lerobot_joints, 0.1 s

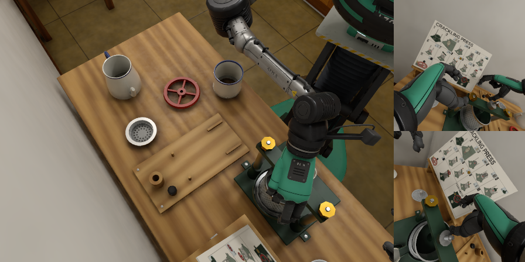R joints 80 22 -72 90 51 -75 45, 564 24 263, 0 0 -100, 94 35 0, 65, tips 18 17 126, 24 96 126, 6 96 125, -10 41 66, -21 39 60. L joints 23 71 -21 111 100 -30 46, 530 210 321, 15 -89 -42, -99 -17 0, 53, tips 14 -13 125, 23 -80 126, 6 -81 126, -10 -40 66, -21 -39 60. Torso joints 310. Base. Camera 790 -35 917, -33 -27 -91, -58 81 -3
{"right_j1.pos": 80.1, "right_j2.pos": 22.5, "right_j3.pos": -72.4, "right_j4.pos": 90.1, "right_j5.pos": 51.5, "right_j6.pos": -74.9, "right_j7.pos": 44.9, "right_grip.pos": 67, "right_thumb_x.pos": 18.4, "right_thumb_y.pos": 16.6, "right_thumb_z.pos": 125.8, "right_index_x.pos": 23.9, "right_index_y.pos": 96.2, "right_index_z.pos": 125.6, "right_middle_x.pos": 6.4, "right_middle_y.pos": 96.4, "right_middle_z.pos": 125.4, "right_ring_x.pos": -9.7, "right_ring_y.pos": 40.6, "right_ring_z.pos": 65.6, "right_little_x.pos": -21.1, "right_little_y.pos": 38.7, "right_little_z.pos": 59.8, "left_j1.pos": 23.4, "left_j2.pos": 70.8, "left_j3.pos": -20.7, "left_j4.pos": 111.0, "left_j5.pos": 100.3, "left_j6.pos": -29.8, "left_j7.pos": 45.5, "left_grip.pos": 55, "left_thumb_x.pos": 14.4, "left_thumb_y.pos": -12.8, "left_thumb_z.pos": 124.6, "left_index_x.pos": 23.5, "left_index_y.pos": -80.2, "left_index_z.pos": 125.9, "left_middle_x.pos": 6.4, "left_middle_y.pos": -80.6, "left_middle_z.pos": 125.7, "left_ring_x.pos": -9.8, "left_ring_y.pos": -40.4, "left_ring_z.pos": 66.2, "left_little_x.pos": -21.0, "left_little_y.pos": -38.7, "left_little_z.pos": 59.7, "t1.pos": 310.4, "forward.pos": 0.0, "left.pos": 0.0, "turn_left.pos": 0.0}

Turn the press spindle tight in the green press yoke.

{"right_j1.pos": 79.3, "right_j2.pos": 23.9, "right_j3.pos": -72.6, "right_j4.pos": 94.3, "right_j5.pos": 51.0, "right_j6.pos": -76.2, "right_j7.pos": 46.5, "right_grip.pos": 91, "right_thumb_x.pos": 4.4, "right_thumb_y.pos": -7.1, "right_thumb_z.pos": 122.2, "right_index_x.pos": 23.9, "right_index_y.pos": 96.3, "right_index_z.pos": 125.6, "right_middle_x.pos": 6.3, "right_middle_y.pos": 96.6, "right_middle_z.pos": 125.4, "right_ring_x.pos": -9.8, "right_ring_y.pos": 40.6, "right_ring_z.pos": 65.6, "right_little_x.pos": -20.8, "right_little_y.pos": 38.6, "right_little_z.pos": 59.9, "left_j1.pos": 22.9, "left_j2.pos": 71.2, "left_j3.pos": -20.3, "left_j4.pos": 111.2, "left_j5.pos": 100.8, "left_j6.pos": -29.5, "left_j7.pos": 45.2, "left_grip.pos": 55, "left_thumb_x.pos": 14.4, "left_thumb_y.pos": -12.8, "left_thumb_z.pos": 124.6, "left_index_x.pos": 23.5, "left_index_y.pos": -80.2, "left_index_z.pos": 125.9, "left_middle_x.pos": 6.4, "left_middle_y.pos": -80.6, "left_middle_z.pos": 125.7, "left_ring_x.pos": -9.8, "left_ring_y.pos": -40.4, "left_ring_z.pos": 66.2, "left_little_x.pos": -21.0, "left_little_y.pos": -38.7, "left_little_z.pos": 59.7, "t1.pos": 310.3, "forward.pos": -0.1, "left.pos": -0.4, "turn_left.pos": -0.1}
